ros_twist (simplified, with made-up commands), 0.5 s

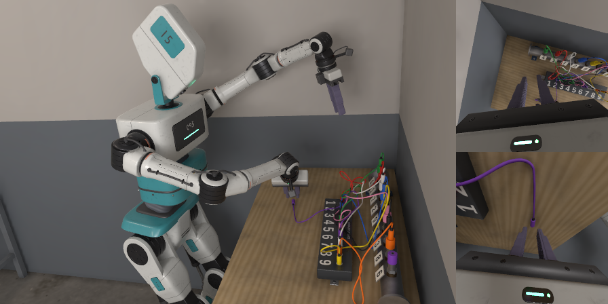R 447 188 847, -16 58 -80, -96 -27 0, 27. L 605 303 1159, 21 14 -97, 56 -83 0, 27. Base. Camera 942 -1180 1659, -45 81 -39, 89 44 -11

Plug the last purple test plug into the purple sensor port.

right_twist: {linear: {x: 0.001, y: 0.001, z: -0.054}, angular: {x: 0.00, y: 0.00, z: 0.05}}
right_gripper: {position: 0.027}
left_twist: {linear: {x: 0.000, y: 0.000, z: 0.000}, angular: {x: 0.00, y: 0.00, z: 0.00}}
left_gripper: {position: 0.027}
cmd_vel: {linear: {x: 0.000, y: 0.000}, angular: {z: 0.000}}
